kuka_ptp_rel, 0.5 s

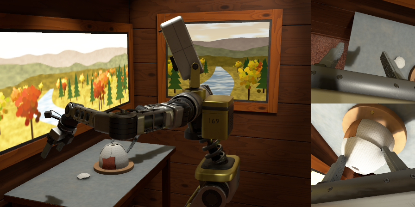R joints 60 46 -75 120 -122 55 -35, 433 -45 100, 35 54 -76, -85 -16 -51, 82. L joints 99 76 -97 106 -106 61 33, 520 380 196, 57 -1 -82, -2 -100 0, 83. Torso joints 356. Base. Camera -340 1465 631, 35 -92 -18, -93 -36 -1

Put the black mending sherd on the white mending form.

R: PTP_REL {A1 -0.14, A2 -0.12, A3 0.01, A4 0.06, A5 -0.52, A6 0.16, A7 0.69}
R: GRIP(95.7)
